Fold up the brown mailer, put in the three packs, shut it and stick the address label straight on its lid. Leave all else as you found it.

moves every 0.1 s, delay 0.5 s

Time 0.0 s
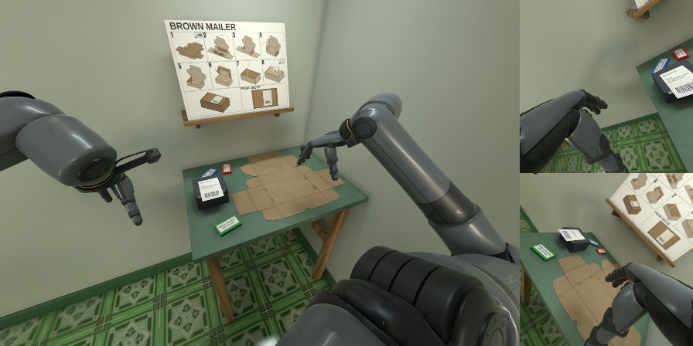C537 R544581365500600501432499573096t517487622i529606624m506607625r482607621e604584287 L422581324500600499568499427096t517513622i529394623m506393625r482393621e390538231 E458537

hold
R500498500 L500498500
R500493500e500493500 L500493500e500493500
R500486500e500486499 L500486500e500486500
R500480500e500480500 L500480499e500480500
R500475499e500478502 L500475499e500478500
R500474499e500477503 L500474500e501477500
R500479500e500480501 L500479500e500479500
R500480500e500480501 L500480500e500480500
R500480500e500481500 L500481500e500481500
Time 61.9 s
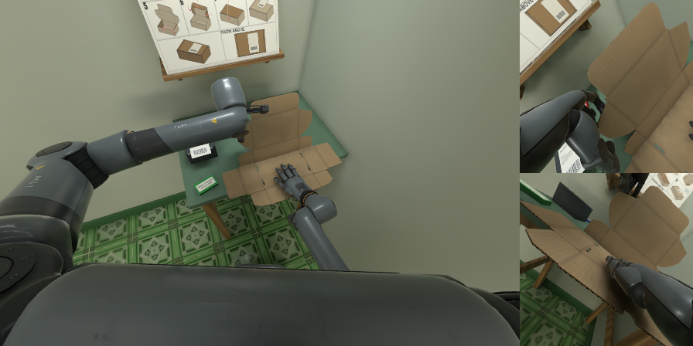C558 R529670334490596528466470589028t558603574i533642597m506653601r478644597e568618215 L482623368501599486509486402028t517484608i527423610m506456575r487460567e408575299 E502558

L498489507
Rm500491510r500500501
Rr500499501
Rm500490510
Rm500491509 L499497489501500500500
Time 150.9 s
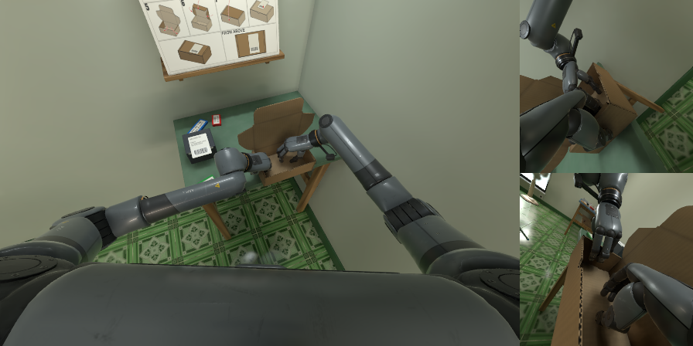C558 R529654364478597503403477508026t516525623i525568625m506568624r487540567e586601281 L498653346489595529409502459003t516458622i525439624m506438622r486457556e407601276 E502558

R501511499 L504507503496499500500t505472486i500507497m500509496
R501508499t501494502 L503507502496499500500t505474487i500505498m500508496
R501506500 L503507502496499500500t505475488i500504499m500507497
R499505503t502494501 L500507505496500500500t505476489i500504499
R493505510 L494505512t505477489i500503499m500506497
R488505516t502496500 L488504519i500503499
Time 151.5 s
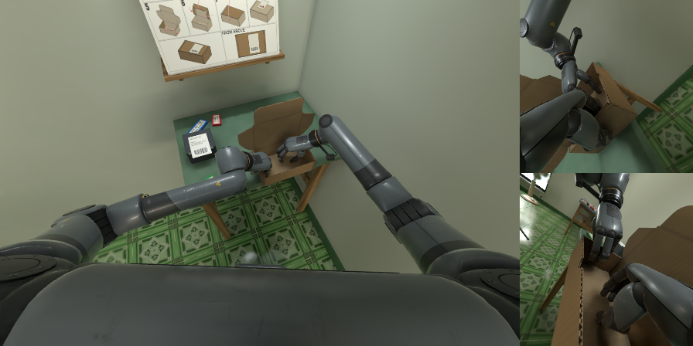C558 R529654364478597503403477508026t516525623i525568625m506568624r487540567e586601281 L498653346489595528409502459004t516459622i525439623m506438622r486457555e408601277 E502558

R485504519500501501500t500499500 L484504523t504477489
R484504520t499501500 L484503522498500499500i500504499
R484503519t499502500 L483504520t504478490i501504499m500507498
R486503515t499503500 L485504517i501504499
R492503509t499504500 L491504511i501504499
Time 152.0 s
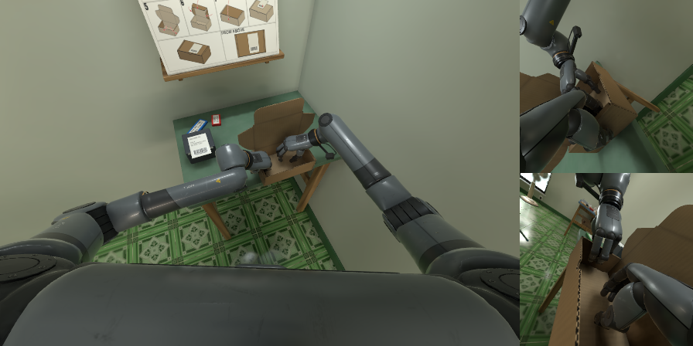C558 R526654366477597502403476508031t518521625i525568625m506568624r487540567e582600284 L496653348488596526409500459005t516459622i525438624m506437622r486457556e406599279 E502558

R497503503500501500500t500504499 Li501504499
Rt500504499 L499504502498500500500i501504499
R500502500 Li501504499
Rt500502500 Lt504477490i500506498m500509497
R500501501 L500501501500500500500i500506498
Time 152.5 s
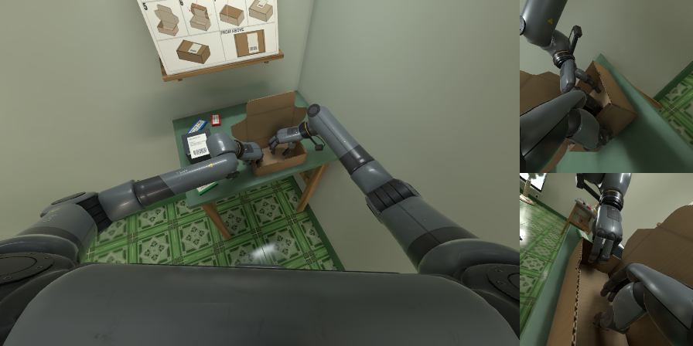C558 R519654374476597502403476509030t517522624i525568625m506568624r487540567e574596291 L489653357489596525408500460005t516458622i525438624m506437622r486457556e404594281 E502558

hold
hold
hold
Lt503484493i500505499m500506498
Rt500499500 Lt501495499i500501500m500502500
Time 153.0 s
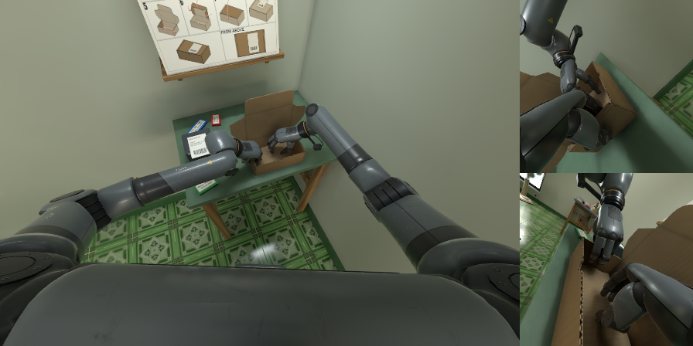C558 R519654374476597502403476510025t517526624i525568625m506568624r487540567e574596290 L489653357489596525408499460004t516458622i525437624m506437622r486457556e404594281 E502558

Lt500501500i500499500m500499500
Lt500501500i500499500m500499500
Rt500499500 Lt500501500i500498500m500498500
Lt500502500i500497500m500498500
R500501500t500498500 Lt500509500i501494500m500493501r500501502
Lt500520499i501489500m500488501r500502505
Lt500517500i501492500m500490501r500501505
Lt500510500i500497500m500496501r500501509
Li500502501m500501501r500501508
